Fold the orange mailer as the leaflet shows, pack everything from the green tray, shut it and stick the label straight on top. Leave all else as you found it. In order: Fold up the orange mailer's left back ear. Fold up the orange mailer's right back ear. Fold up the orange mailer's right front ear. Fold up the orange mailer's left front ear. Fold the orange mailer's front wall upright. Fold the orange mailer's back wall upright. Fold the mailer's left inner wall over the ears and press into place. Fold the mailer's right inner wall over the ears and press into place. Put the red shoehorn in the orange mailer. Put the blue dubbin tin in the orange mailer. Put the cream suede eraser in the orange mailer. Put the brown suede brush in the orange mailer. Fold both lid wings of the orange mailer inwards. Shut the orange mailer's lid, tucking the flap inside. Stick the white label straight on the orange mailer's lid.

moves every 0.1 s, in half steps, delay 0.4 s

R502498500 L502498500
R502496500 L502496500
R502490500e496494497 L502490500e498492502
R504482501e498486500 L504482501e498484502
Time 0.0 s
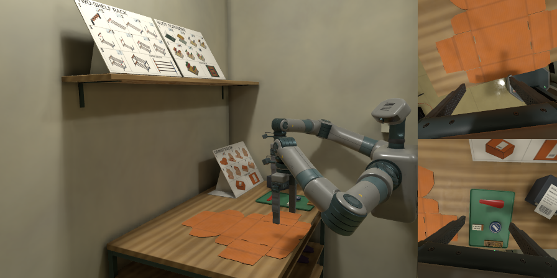C508 R594610698500600500561500579128e668553740 L569617557500600500562500579128e596587486

R504474501e498476500 L504472501e500474500
R504466501e498468500 L504464501e500464500
R504456501e496460497 L502456500e500456500
R502448500e496454497 L502448500e498450502
R502438500e496446497 L502438500e498444502
R502432500e497440495 L504430501e495438503
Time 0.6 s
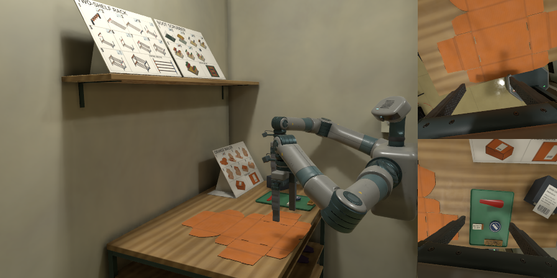C508 R594606698500600500561500579128e668550740 L569613557501600500562500579128e596583486

R504432501e497440495 L504432501e497438504
R504440499e496446497 L504438499e498442502
R504442499e496446497 L504442499e498444502
R502444500e496448497 L502442500e498444502
R502446500e496448497 L502446500e498446502
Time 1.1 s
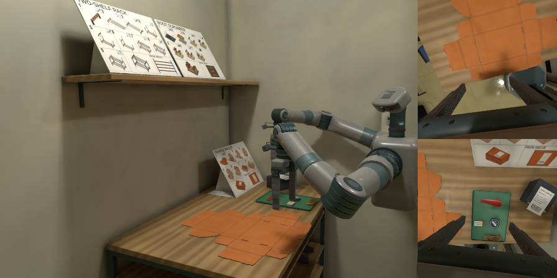C508 R594594698500600500561500579128e668538740 L569601557500600500562500579128e596572487

R504444501e496450497 L504444501e498444502
R504446501e496450499 L504446501e500446500
R504444501e496448499 L504444501e500444500
R504442501e496446499 L502440500e500442502
R504440501e496444497 L502438500e498440502
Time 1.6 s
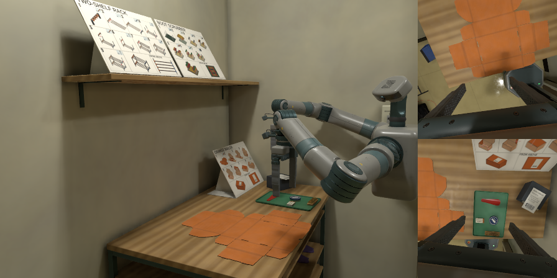C508 R594583698500600500561500579128e668527740 L569589557501600500562500579128e596561487

R504442501e496446497 L504440501e498442502
R504444501e496448497 L504444501e500444502
R502446500e496450497 L504446501e500446500
R502446500e496450497 L504446501e500448500
R502448498e496450497 L504446499e500448500
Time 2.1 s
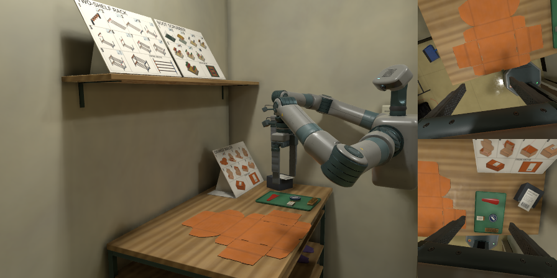C508 R594571698500600500561500579128e668515740 L569578557501600500562500579128e596549487

R504448499e496450497 L504446499e500448500
R504448499e496450497 L502448500e498448502
R504448501e496452499 L502448500e498448502
R504444501e496448499 L502444500e498444502
R504440501e496444497 L504438501e498440502
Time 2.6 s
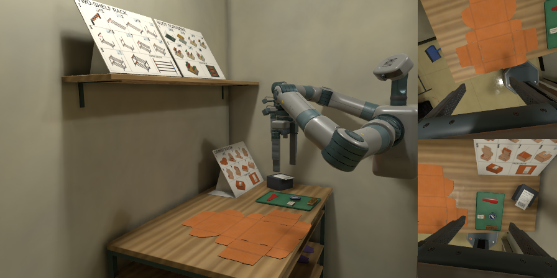C508 R594561698500600500561500579128e668507740 L569568557500600500562500579128e596540487

R504442501e496446497 L504442501e500442502
R504442501e496448497 L504442501e498444502
R504444501e496450497 L504444501e498446502
R504446501e496450497 L504444501e498446502
R504448501e496450497 L504446501e500448502
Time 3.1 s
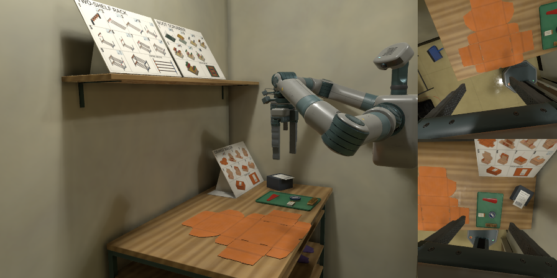C508 R594549698500600500561500579128e668493740 L569556557501600500562500579128e596527487

R504450501e496452497 L504448501e500448500
R504448501e496452497 L504448501e500448502
R504448501e496454497 L504450499e500450500
R504450501e496454497 L504450501e498452502
R504452501e496456497 L504452501e498452502
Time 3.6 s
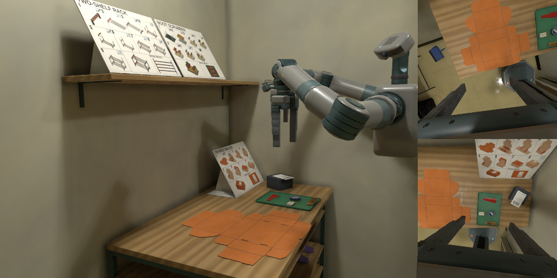C508 R594539698500600500561500579128e668484740 L569546557501600500562500579128e596518487

R504454501e495456497 L504452501e498454502
R504454499e494456499 L504454501e500452500
R504458499e494456499 L504458501e502450498
R504464499e496462499 L504464501e502456498
R504474501e496474499 L504472499e500468500
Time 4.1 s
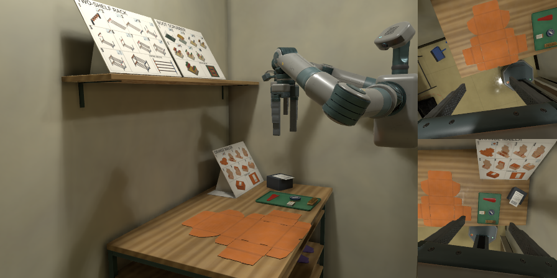C508 R594529698500600500561500579128e668474740 L569536557501600500562500579128e596508487

R502482500
R502490500
L502494500
hold
hold
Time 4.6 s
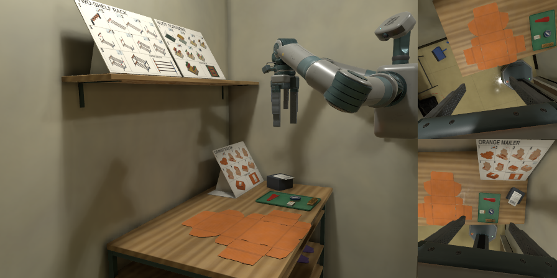C508 R594522698500600500561500579128e668465740 L569529557501600500562500579128e596499486

hold
hold
B498505502
B495514506
B491525509
B488534512
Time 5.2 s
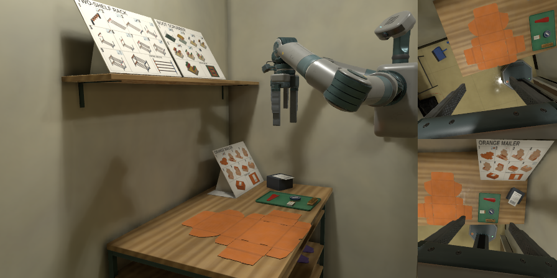C508 R594522698500600500561500579128e668465740 L569528557501600500562500579128e596499486

B485541516
B482547519
B480553520
B479556521
B478556522
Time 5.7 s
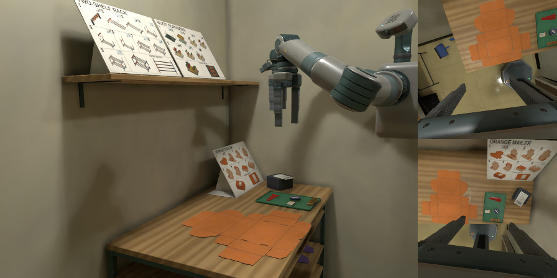C508 R586521679500600500558500581128e658465723 L566528537500600500559500581128e597499467

B479555522
B480553521
B482549520
B484543517
B487535514
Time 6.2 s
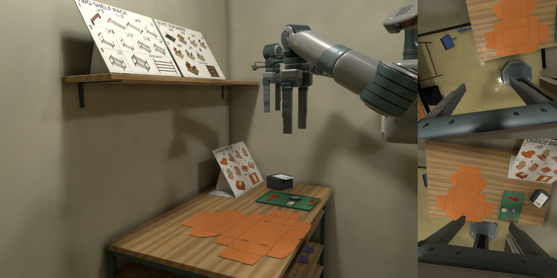C508 R573522640500600500552500585128e643465694 L564528498501600500553500585128e599499435

B490527510
B494517507
B497507503
hold
hold
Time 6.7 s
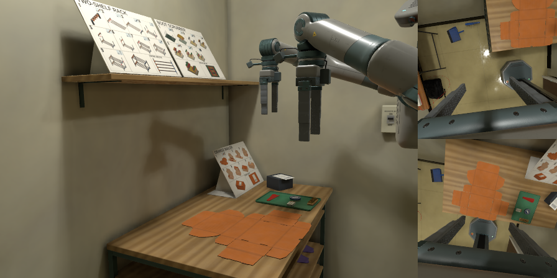C508 R563521605500600500546499589128e629465661 L564528462501600500547499588128e603498398

hold
hold
hold
hold
hold
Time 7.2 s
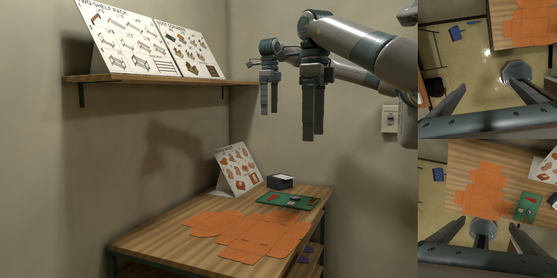C508 R563522604500600500546500589128e628465658 L564528461501600500546500589128e604498396

hold
R505498504 E499500
L504498502 E485501
E457504
E422508
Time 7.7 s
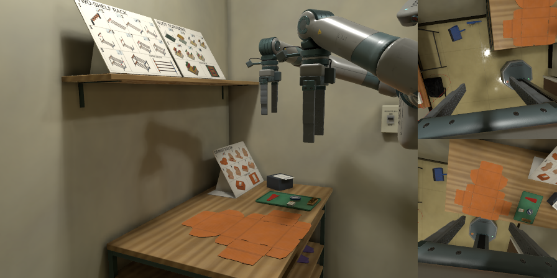C508 R563521603500600500546500589128e627465658 L564528460501600500546500589128e604498395

E392511
E375512
E373512
E387511
E415508
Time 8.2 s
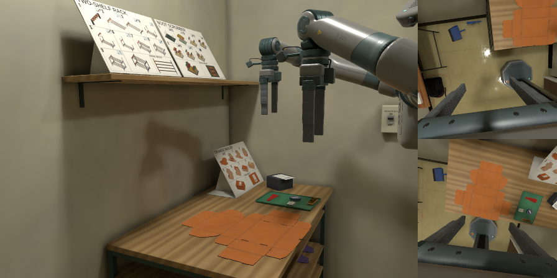C508 R563521603500600500546500589128e627465658 L564528460501600500546500589128e604499395

E450505
hold
hold
hold
hold
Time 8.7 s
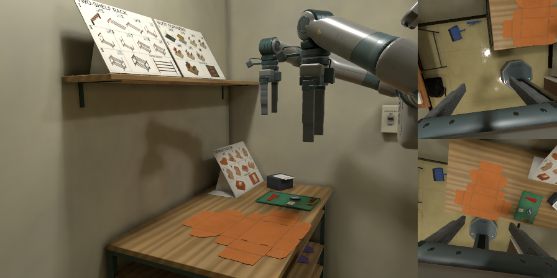C508 R563521603500600500546500589128e627465658 L564528460501600500546500589128e604499395

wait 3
L503498501
L501500497502498499500
L498502496503496501500
L496506493504494500500
L493510490506490499500
L488516486508488498500
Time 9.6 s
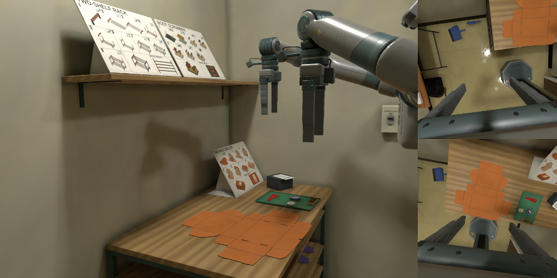C508 R563521603500600500546500589128e627465658 L564528460501600500546500589128e605499395

L485520483508486498500e513528495
L484524481508486498500e512534496
L479528481511484499500e515540494
L478536480512482498500e520544494
L476544479514480497500e519548497
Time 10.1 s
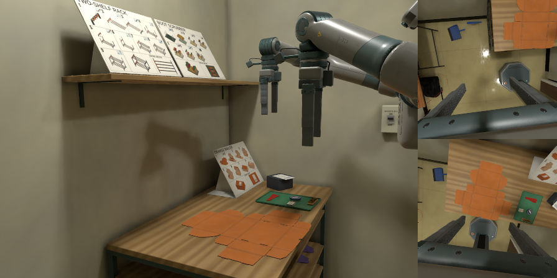C508 R563521603500600500546500589128e627465658 L562531458501600504541496591128e607502394

L473552478516480496500e520552499
L471560479516478496500e517560502
L468568483515478494500e514568506
L467576488517478494500e509576513
L466586495519480493500e508576516
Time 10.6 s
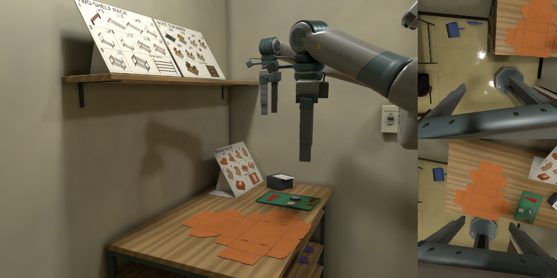C508 R563521603500600500546500589128e627465658 L557537454502599512530488595128e610509393

L465596502519480493500e505582522
L465604511518482491500e499586530
L464610521518484491500e492590538
L464616534518486491500e485590546
L465622550515488490500e480592553
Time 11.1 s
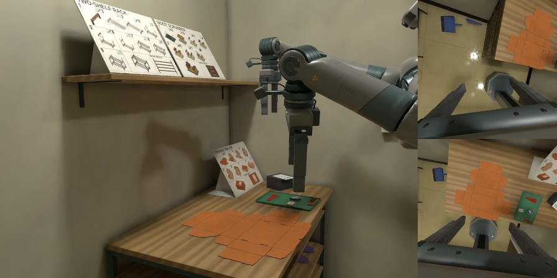C508 R563521603500600500546500589128e627465658 L550552450505597525514475596128e613524395

L464624566515490490500e474592563
L465624581513494491500e467588571
L466622596511496490500e460584579
L467620611509500491500e453578587
L468614625507504492500
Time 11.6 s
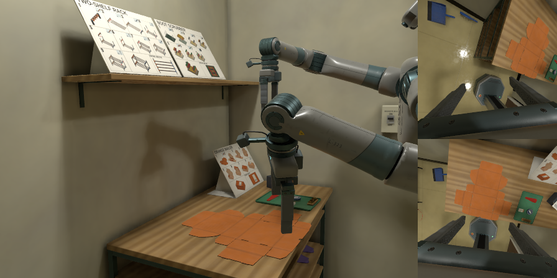C508 R563521603500600500546500589128e627465658 L541578456509592539500461592128e611546405

L469606635506508495500
L471598644504512495500
L473588649501514497500e436546612
L476576654497516499500e433534614
L477564656495518503500e431524615
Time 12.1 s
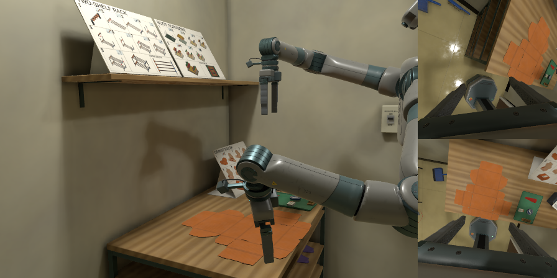C508 R563521603500600500546500589128e627465658 L534604477517587546496454589128e601562423

L478554653494520505500e432514616
L478544649492522506500e434504617
L478534644491522509500e434496617
L479524637489524513500e438488615
L478516628488524515500e442482611
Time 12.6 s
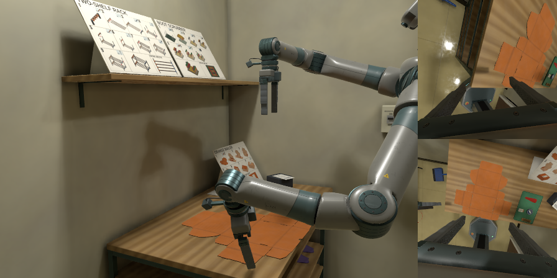C508 R563521603500600500546500589128e627465658 L528622508524587543505455589128e588569446

L478506619488522515500e445474607
L476500611486522516500e449470603
L475494601487522518500e454466598
L475490592487520518500e458464594
L474486581487518518500e464462586
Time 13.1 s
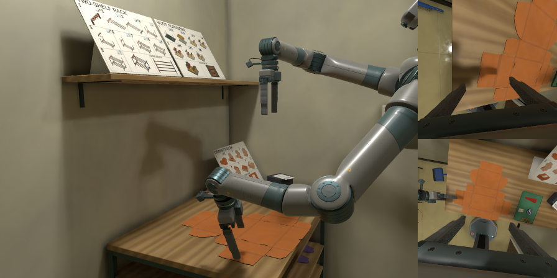C508 R563521603500600500546500589128e627465658 L524629534525591533521461590128e578568465

L473482570487516518500e467462580
L474480563487516518500e471462571
L476478553489514517500e475464565
L478478545490512516500e477466557
L481480537491510514500
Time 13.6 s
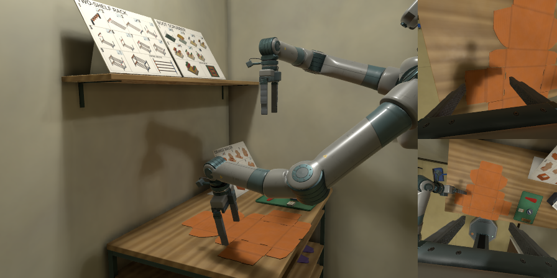C508 R563521603500600500546500589128e627465658 L517628556518596519540475588128e567560487

L484482531493510513500
L488484524496508509500
L491488518497506506500
L496492509
hold
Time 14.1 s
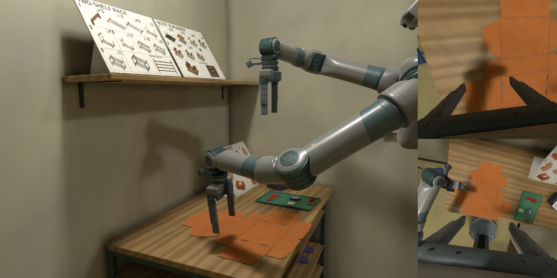C508 R563521603500600500546500589128e627465658 L513625566509599511550486586128e564554495

L503496501
hold
hold
hold
hold
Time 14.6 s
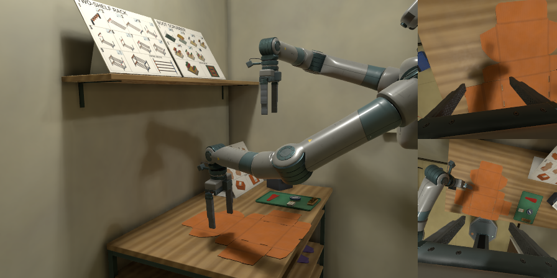C508 R563521603500600500546500589128e627465658 L510623569506600508554490584128e563552500

hold
L504496500
L506496499
hold
hold
L504496498
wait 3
R504500498
R503502496498502501500
R503504492496506500500
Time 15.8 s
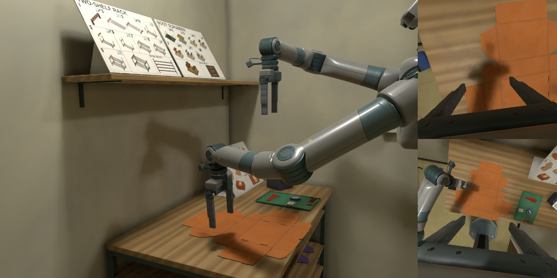C508 R563521603500600500546500589128e627465658 L511623569506600508553490584128e563552499

R500506487494508501500
R500506482491512500500
R499510476488516502500
R498512470485520501500e496514502
R498514465482522500500e494516501
R498514461479526498500e495518503
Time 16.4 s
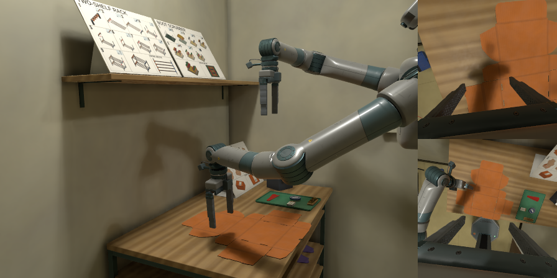C508 R563522601500600498549502587128e627465658 L511623569506600508553490584128e563552499

R495514455476528497500e496524505
R494516449473532496500e497526506
R492514446470536495500
R492512441469540493500
R490510438466544491500e495534507
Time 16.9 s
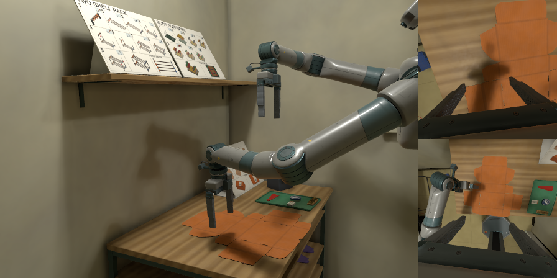C508 R561525595499599486562512578128e627468659 L511623569506600508553490584128e563552499

R491508435464548487500e497532508
R488506434460550484500e498536510
R487502430459552481500
R484496430457556477500
R482492430454558472500
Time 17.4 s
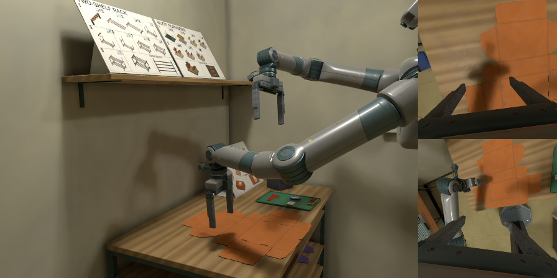C508 R559528583497594466581522554128e626473660 L511623569506600508553490584128e563552499

R479488434452560468500e498546510
R476484436449562463500e501546511
R473478440447564458500e500546509
R469474444445564454500
R464470451440564450500
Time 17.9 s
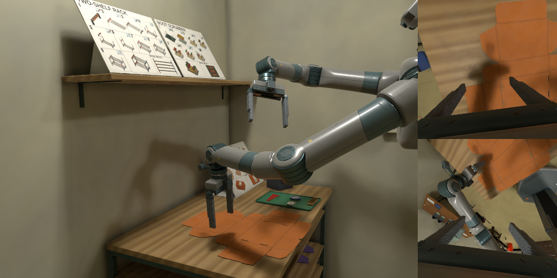C508 R555528567492579439599515507128e626482662 L511623569506599508553490584128e563552499

R459468460438564446500
R457468468436564441500
R451466478433564436500
R447468489431562432500
R442472501429560428500e505560506
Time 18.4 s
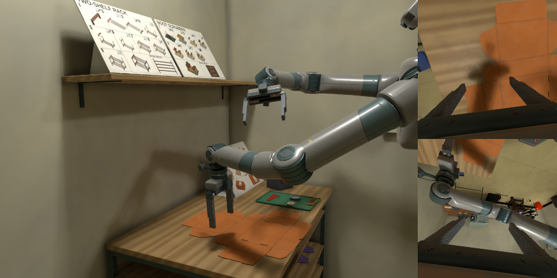C508 R547524555481554418590475463128e626491665 L511623569506599508553490584128e563553499

R438474512426558426500e507566505
R439480520423558425500e510570506
R442488528419556422500e513566507
R449496531414552421500
R454506537409550419500
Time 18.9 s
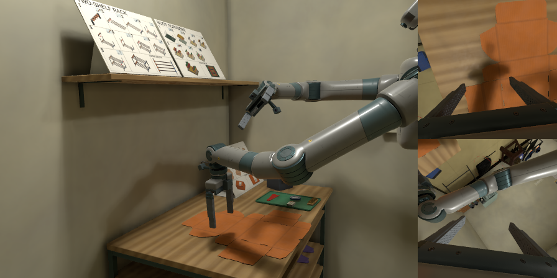C508 R537518553464528411549424456128e628498666 L511623569506600508553490584128e563553499

R459520543406548418500
R460534554403550417500e518578500
R457546569401552418500e519578497
R452558586400556423500e521576496
R451570602401560430500e518576491
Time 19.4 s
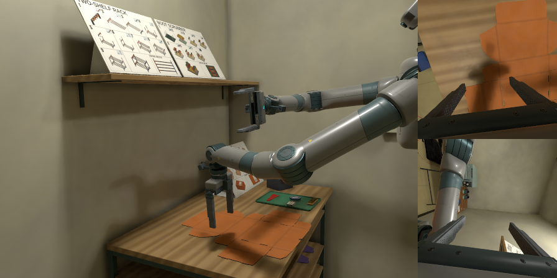C508 R524518560437502422480403513128e631514668 L511623569506600508553490584128e563552499

R459584613403564435500e520574490
R472598620405566439500e520574487
R487614624407568442500e522570486
R504628622409568446500e522568486
R523638619413570448500e524566485
